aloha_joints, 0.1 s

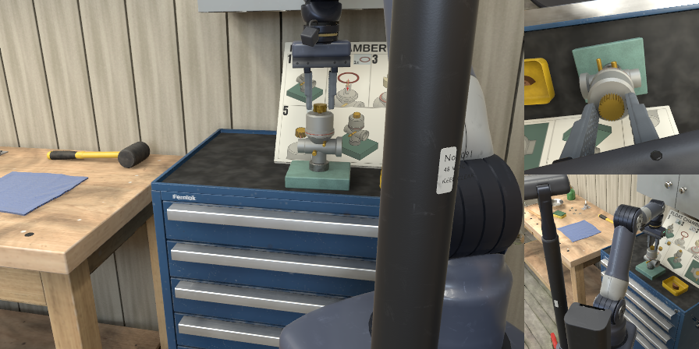R joints 11 30 70 0 80 -165, 535 -92 167, 0 -1 -100, 43 90 0, 33. Torso joints 551. Base. Camera -320 378 366, 87 -35 -34, -38 -93 -2
[0.191, 0.522, 1.218, -0.005, 1.397, -2.884, 0.30, 0.551, 0.000, 0.000, 0.000]

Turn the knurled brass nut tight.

[0.193, 0.518, 1.226, -0.002, 1.386, -2.879, 0.00, 0.551, 0.000, 0.000, 0.000]
